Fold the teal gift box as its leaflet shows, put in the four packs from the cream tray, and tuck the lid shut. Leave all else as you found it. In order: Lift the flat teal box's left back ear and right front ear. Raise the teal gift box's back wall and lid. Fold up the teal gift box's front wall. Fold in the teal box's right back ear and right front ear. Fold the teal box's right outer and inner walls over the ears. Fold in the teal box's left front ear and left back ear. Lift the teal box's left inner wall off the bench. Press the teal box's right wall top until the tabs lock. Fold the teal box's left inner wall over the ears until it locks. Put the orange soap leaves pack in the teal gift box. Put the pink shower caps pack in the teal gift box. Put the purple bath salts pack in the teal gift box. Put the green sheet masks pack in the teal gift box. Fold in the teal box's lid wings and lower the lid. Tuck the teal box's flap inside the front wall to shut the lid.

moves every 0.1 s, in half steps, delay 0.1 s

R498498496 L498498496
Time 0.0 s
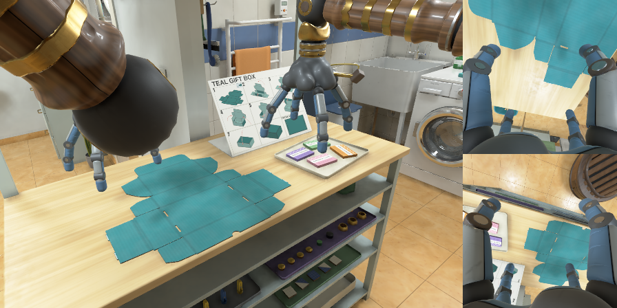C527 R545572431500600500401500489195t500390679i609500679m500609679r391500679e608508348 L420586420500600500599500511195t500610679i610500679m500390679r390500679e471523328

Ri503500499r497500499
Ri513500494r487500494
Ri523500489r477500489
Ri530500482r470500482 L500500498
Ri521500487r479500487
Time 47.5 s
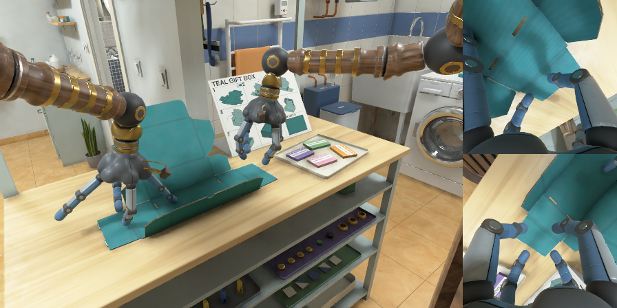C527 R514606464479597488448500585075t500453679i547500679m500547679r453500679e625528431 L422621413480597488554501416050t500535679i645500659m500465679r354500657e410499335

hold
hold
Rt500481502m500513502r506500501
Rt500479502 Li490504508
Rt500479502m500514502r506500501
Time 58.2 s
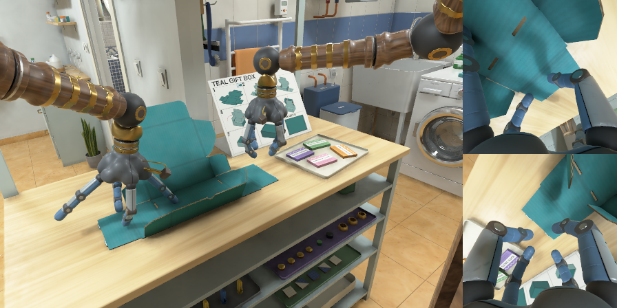C527 R523608476499600501443499582063t500468673i547500679m501551682r470500679e620520441 L422621412479597488554501416050t500535679i646500657m500465679r354500657e410499336

hold
R500498498t500487506i541500505m499494496r461500508
Rt500481506i596500481m499500496r385500480
Rt500479504m499507497
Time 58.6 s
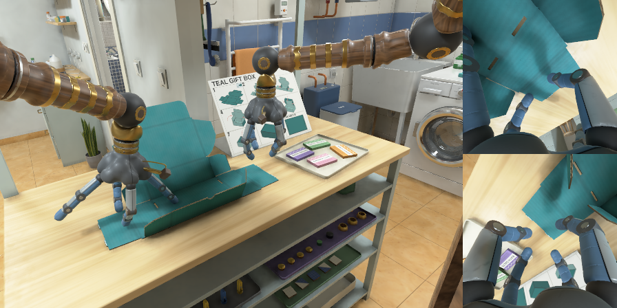C527 R523607476500600500443500582067t500461676i571500684m501547680r446500686e620520441 L422621412479597488554501416050t500535679i646500657m500465679r354500657e410499336

Rt500482501m500515499
Rt500483500i518500487m500517500
Rt500483500m500518500r495500496 Li488502509
Rt500483500m500518500r496500496
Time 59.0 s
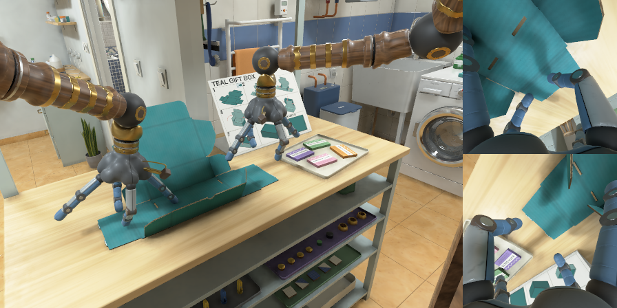C527 R523607476500600500443500582108t500436679i644500659m500563679r357500661e620520441 L422621412479597488554501416050t500535679i646500657m500465679r354500657e410499336

Rt500483500m500518500
Rt500485500m500518500 Li488502510
Rt500485500m500518500 Li489502509
Rt500484500m500517500 Li487502510
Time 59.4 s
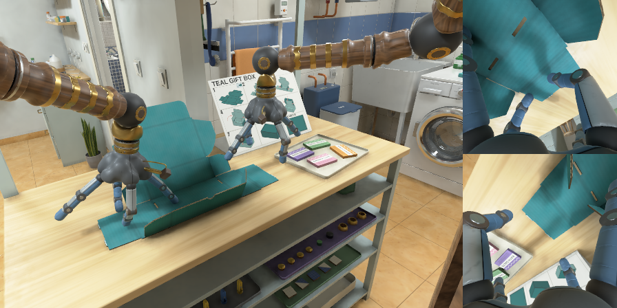C527 R523607476500600500443500582152t500414679i646500657m500586679r354500658e620520441 L422621413479597488554501416050t500535679i646500657m500465679r354500657e410499336

Rt500481500m500513500 Li488502509
Rt500485500m500510500
Rm500510500 Li487503510
Rt500497500 Li486503511
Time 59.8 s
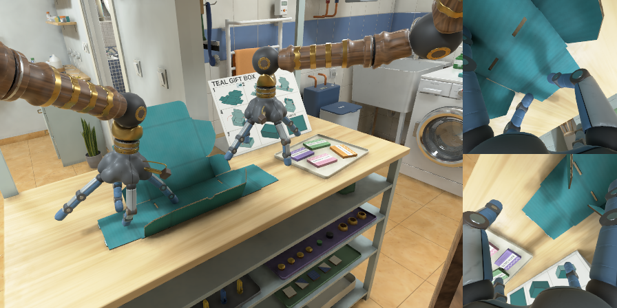C527 R523607476500600500443500582192t500392679i646500657m500604679r354500657e620520441 L422621413479597488554501416050t500535679i646500657m500465679r354500657e410499336

hold
Rt500499500m500501500
R500500498t500504500m500499500
R490508485t500510500m500493500
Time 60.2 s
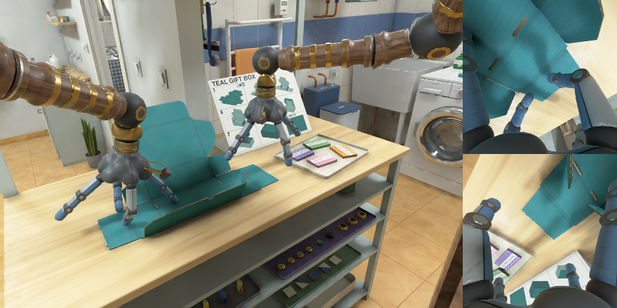C527 R523607476500600500443500582195t500390679i646500657m500610679r354500657e620520441 L422621413479597488554501416050t500535679i645500658m500465679r354500657e410499336

R480516472t500512500m500488500
R483516476t500510500m500489500 Li486503511
R490514487500502500500t500506500m500490500
R497528494t500505500m500491500
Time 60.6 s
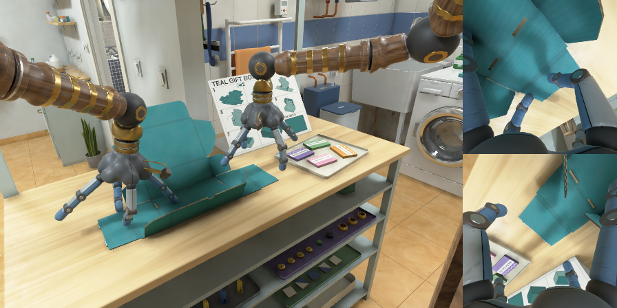C527 R519611472500600500444500583170t500406679i646500657m500595679r354500657e617523440 L422621413479597488554501416050t500535679i645500658m500465679r354500657e410499336

R500548498500500500500t500505500m500497500 Li487503511
R502552498t500504500m500497500
R502546498t500500501i499500501m500493501r501500501e483508496 Li488503510
R500534498t500497500i499500500m500500499r500500501 Li489503509
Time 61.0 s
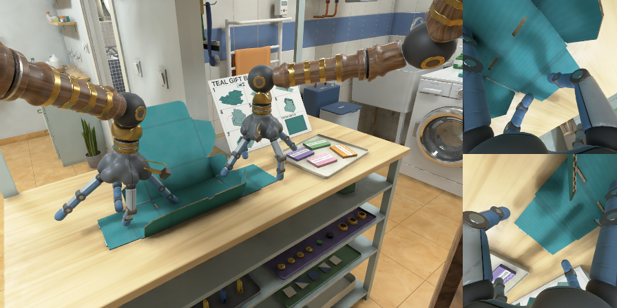C527 R519621471500600500444500583160t500410679i646500657m500590679r354500657e615525437 L422621413480597488554501416050t500535679i645500658m500465679r354500657e410499336

R500524500t500500499i500500499m500501500 Li489503509
R500512498t500510500i497500502m500488500r504500503
Rt500503500i501500499m500501500r501500500
R502506498r497500497
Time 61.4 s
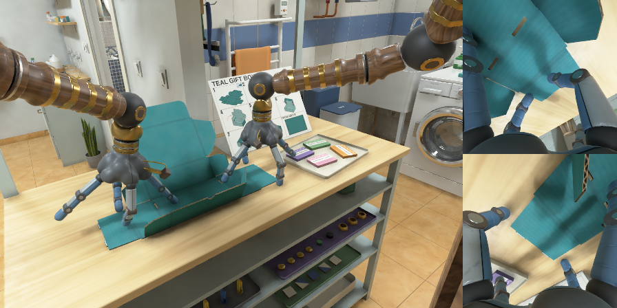C527 R519624471500600501444499583155t500411679i644500659m500586679r358500661e614526437 L422621412479597488554501416050t500535679i645500658m500465679r354500657e410499336

Ri502500499m500504500r497500497
Rt500501500m499500500r495500495
Rt500506500m500493500
Rt500512500m500488500
Rt500513500
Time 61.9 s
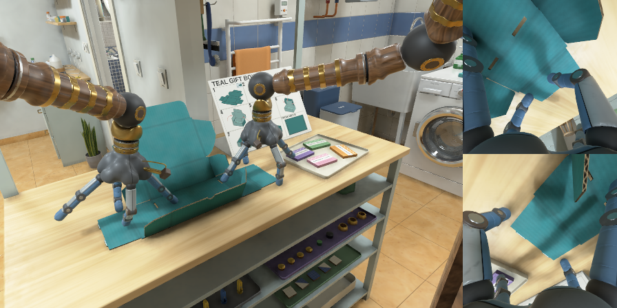C527 R519625472500600501444499583154t500412679i646500657m500586679r360500663e614526437 L422621412480597488554501416050t500535679i645500658m500465679r354500657e410499336

Rt500511500m500487500
Rt500508500m500487500
Rm500487500
Rt500507500m500488501 Li489502509
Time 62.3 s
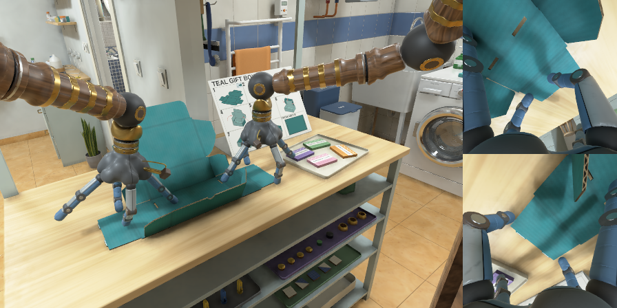C527 R519625472500600500444500583135t500422679i646500658m500576678r360500663e614526437 L422621412480597488554501416050t500535679i645500658m500465679r354500657e410499336

Rt500508500m500494501
Rt500511500m500495500 Li489502508
Rt500499500m500495500
hold
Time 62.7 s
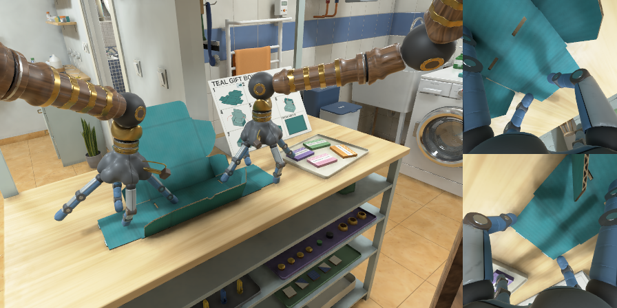C527 R519624472500600501444499583126t500427679i646500658m500572679r360500663e614526437 L422621412480597488554501416050t500535679i646500658m500465679r354500657e410499336

Li487503509
Rm500495500 Li486503510
Rm500495501 Li485503511
Li486503510
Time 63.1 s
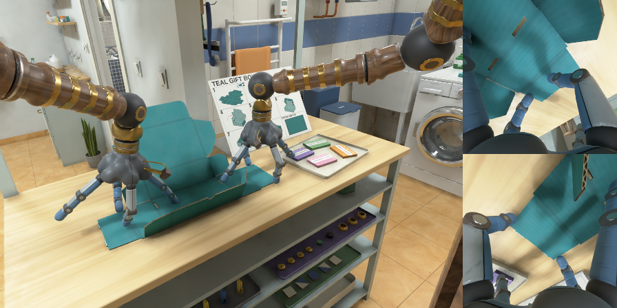C527 R519625472500600501444499583126t500425678i646500658m500571678r360500663e614526437 L422621413479597488554501416050t500535679i646500657m500465679r354500657e410499336

hold
Li487503510
Li486503511
Rt500503500m500496500
Rt500507500i498500502m500491499r496500497 Li485503512
Ri496500503r497500498 Li487503511
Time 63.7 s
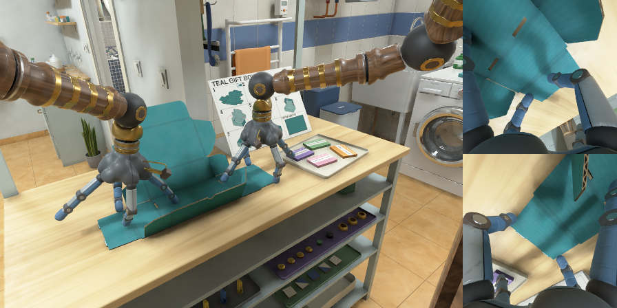C527 R519624472499600501444499583126t500425678i646500658m500571679r360500663e614526437 L422621413479597488554501416050t500535679i645500657m500465679r354500657e410499336

Rr499500499 Li486503511
Rt500507500i497500503m500491500 Li485503512
Rt500508500i495500504m500490500r501500500 Li486503511
Rt500509500i494500505m500488500
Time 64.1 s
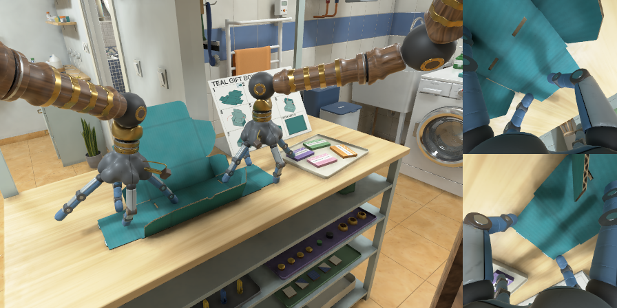C527 R519624472500600501444499583121t500428679i641500662m500569678r361500664e614526437 L422621412479597488554501416050t500535679i645500658m500465679r354500657e410499336

Ri496500503m500487499r499500499 Li488503510
Rt500509499i496500503m500486499r498500498
Rt500510499m500485499
Rt500510499i496500502m500484498r497500498
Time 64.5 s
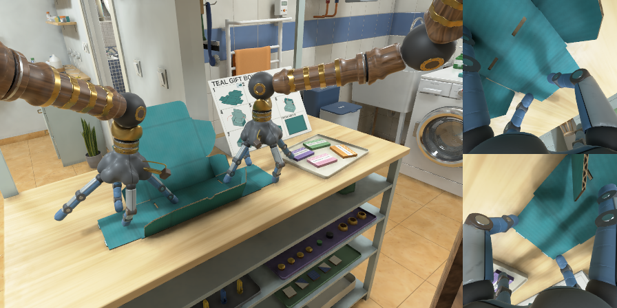C527 R519624472500600501444499583115t500433678i635500666m500567678r366500668e614526437 L422621412479597488554501416050t500535679i646500658m500465679r354500657e410499336

Ri497500502m500483498r497500497 Li488503510
Rt500508499i495500503m500482497r498500498 L501512492
Rt500509499i494500504m500480497r500500499 L501508492490500513500i487503510
Rt500510499i493500504m500479497r499500499 L503502494i486503511
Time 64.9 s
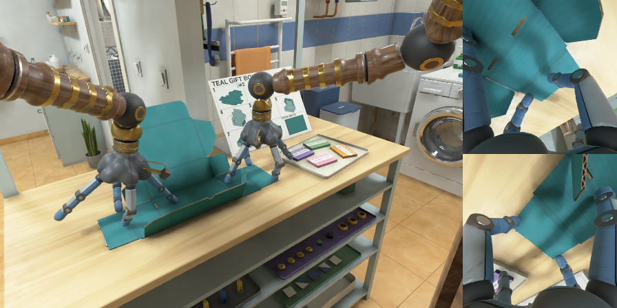C527 R519624472500600501444499583114t500434678i630500670m500567678r369500670e614526437 L422621412479597487555501416050t500535679i646501658m500465679r354500657e410499336

Rt500511499i492500504m500478497r499500499 L503492496489498511500e515492538
Rt500510499i493500504m500479497r499500499 L495480493493498507500i489502509
Rt500509499i493500504m499480497r499500499 L484466486498500500500i490501507
Ri494500503m499481497 L465454474507502491500i498499501
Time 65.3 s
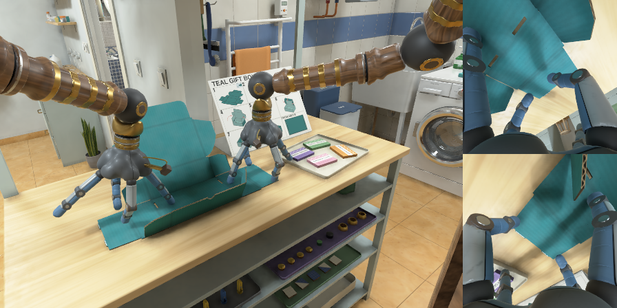C527 R519624472500600501444499583114t500433678i622500674m501567678r372500672e614526437 L421618411479597485556500417050t500535679i636503666m500465679r354500657e409497337

Rt500508499m499482498 L449450462512502482500i509498493e451468413
Ri497500501r498500499 L451456460515500474500i512498491e456474405
Rr498500499 L466464470519500472500e471488407
L481472480520500469500e483502413
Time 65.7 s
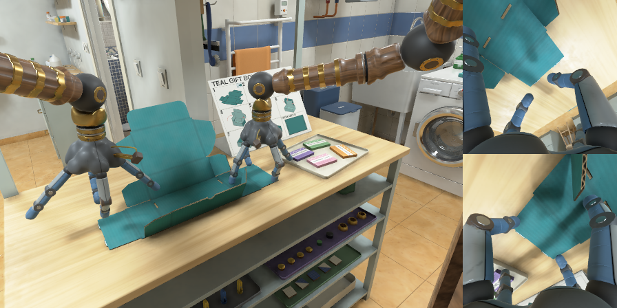C527 R519624472500600501444499583114t500433678i616500677m500567678r372500672e614526437 L412608405494600495555500417050t500535679i644501660m500465679r354500657e399491319

L488476487520498469500i502499498
Rm500483498 L493480489520498469500
L494480487522500469500i501500499
L492480485522500469500i502500498
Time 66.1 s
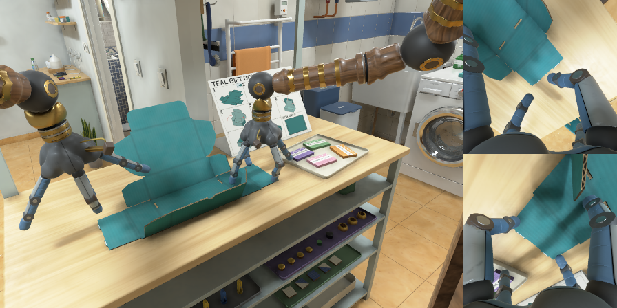C527 R519624472500600501444499583114t500433678i616500677m500567678r371500671e614526437 L410602402519597513555500417050t500535679i644500659m500465679r354500657e398494296

L492482487520500469500
L497488492513500478500
Le503506496
L502498502502500500500
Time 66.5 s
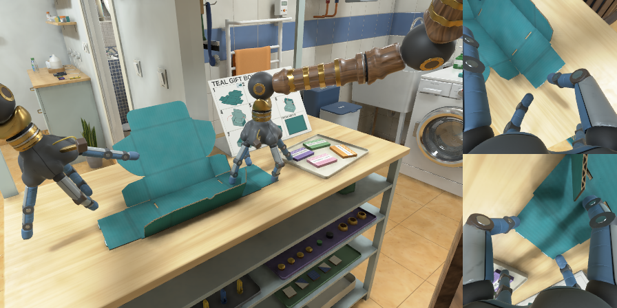C527 R519624472500600501444499583114t500434678i616500677m500567678r371500671e614526437 L410600400534591523555500417050t500535679i644500659m500465679r354500657e400498288

hold
R503506496t500507500
R503496496t500502500i506500498m500490499r497500498
R503482496t500490501i516500491m500506501r490500493
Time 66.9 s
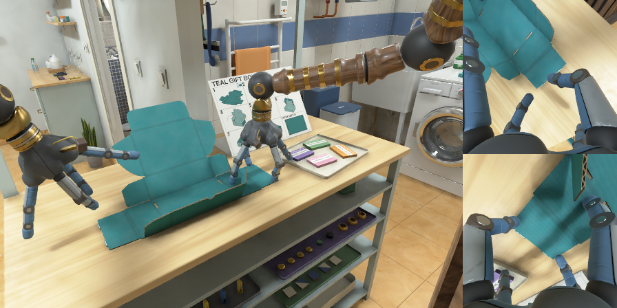C527 R519624472500600501444499583114t500433678i616500677m500567678r371500671e614526437 L410600401534591523555501417050t500535679i644500659m500465679r354500657e400498288

R502472498t500482500i525500484m500520500 L502498498
R502468500t500481500i522500485m500523500r486500489
R504476500t500488500i515500489
R502486500
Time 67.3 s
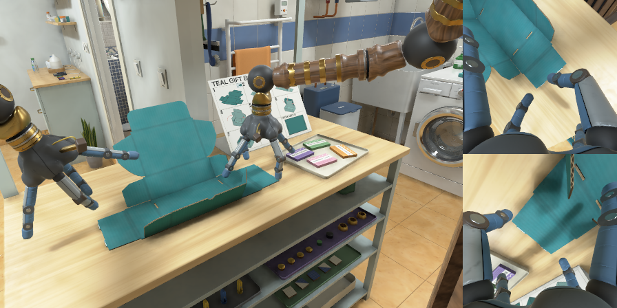C527 R519619472500600500444500583151t500414679i642500661m500585679r360500663e615525437 L409600401534591523555501417050t500535679i644500659m500465679r354500657e400498287

R502494498
Rr497500497
Rm500501500
Rr497500497
hold
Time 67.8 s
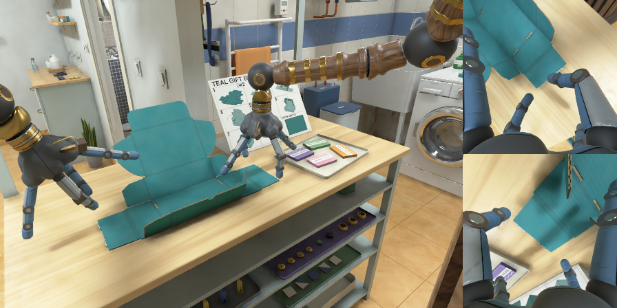C527 R519618471500600500444500583157t500411679i646500658m500588679r357500660e616525438 L409600401534591523555501417050t500535679i644500659m500465679r354500657e400498287

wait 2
R503520496e490500501
R505538493500502500500
R503536494
R504524498
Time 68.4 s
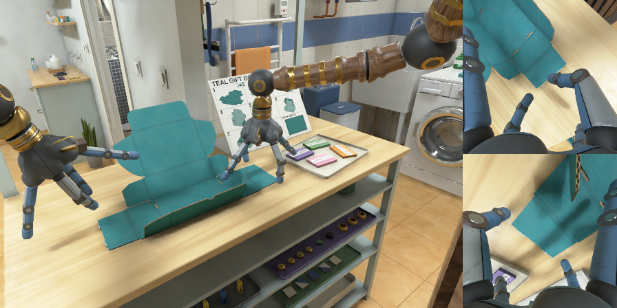C527 R519623471500600500445500583157t500411679i646500658m500588679r357500660e615525437 L409600401534591523555501417050t500535679i644500659m500465679r354500657e400498287

R502510498
R504506498
hold
hold
Lt500512500i504500496m500494499r499500498
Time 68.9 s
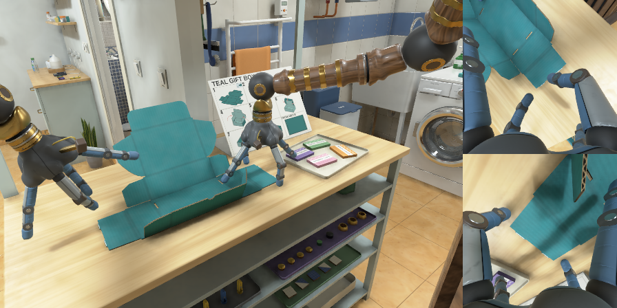C527 R519625471500600500445500583157t500412679i646500658m500588678r357500660e614526436 L409600400534591523555501417050t500535679i644500659m500465679r354500657e400498288

Rm500501501 Lt500521505i494500505m500487504r512500510
Lt500521504i490500508m500487504r512500509
Lt500521502i488500509m500486503r512500509
Lt500522501i488500509m500486502r513500508
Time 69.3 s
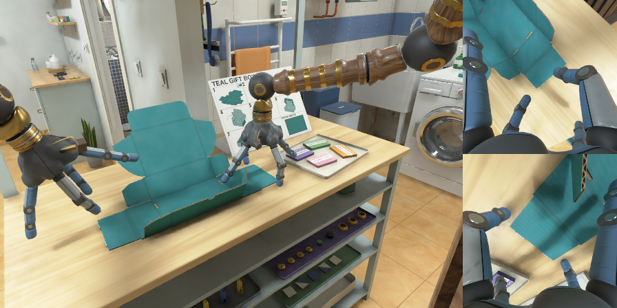C527 R519625471500600501445499583157t500412679i646500658m500588679r357500660e615526436 L409600401534591523555501417084t500557683i634500667m500453682r364500665e400498288

Lt500522500i487500508m500486502r513500508
Rt500499499m501502500 Lt500522498i487500507m500486501r513500507
Lt500522497i486500507m500486501r513500507
Lt500522495i486500506m500486500r514500506
